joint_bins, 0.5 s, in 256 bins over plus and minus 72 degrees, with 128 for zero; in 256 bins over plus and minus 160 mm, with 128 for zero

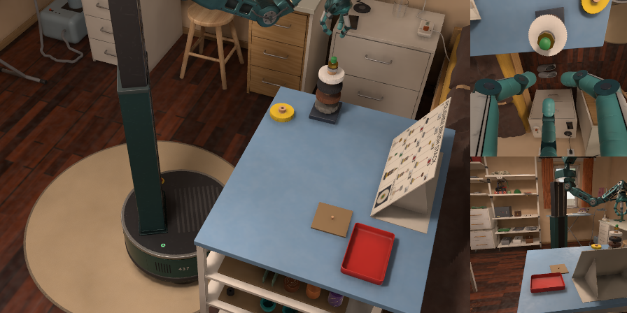R joints -12 54 75 -41 -107 -121, 644 48 369, 10 2 -99, -42 91 -3, 40, tips 0 -28 153, 24 14 152, -25 14 152. Torso joints 763. Base. Camera 2 -1736 1545, 10 70 -70, 99 -14 1

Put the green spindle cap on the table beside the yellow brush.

134 128 122 128 125 126 69 128 128 128 128 128 128 128 128 128 128 128 128 128
